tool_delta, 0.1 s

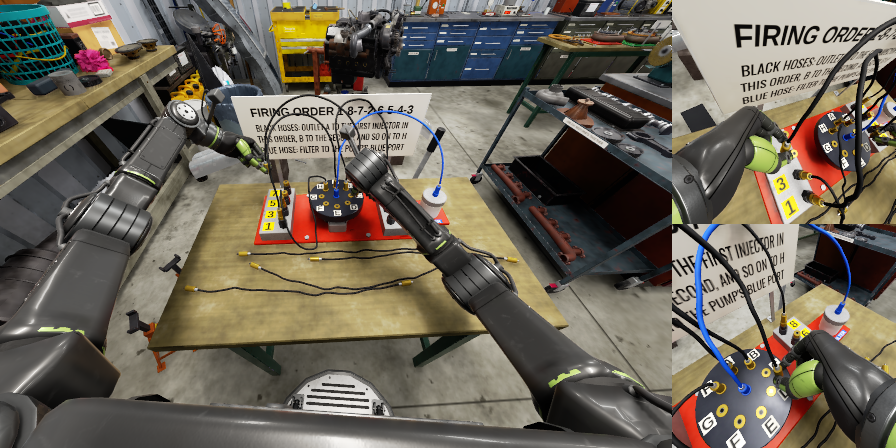R 65 433 495, -38 85 37, 84 15 53, 1, tips 15 35 124, 17 58 126, 6 45 62, -10 43 56, -22 42 51. L -204 392 552, 66 67 -34, -15 -33 -93, 0, tips 12 -37 124, 17 -58 126, 6 -45 62, -10 -43 56, -22 -42 51. Base. Head 3 49. Camera 571, 0 76 65, 100 0 0

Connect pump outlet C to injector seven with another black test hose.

R514498511499504499499t503515495i502485495m500500501r500500500l501500500 L503467524502500501500t505481494i503519493m500500500r500500500l500500501 B500500500 E499500
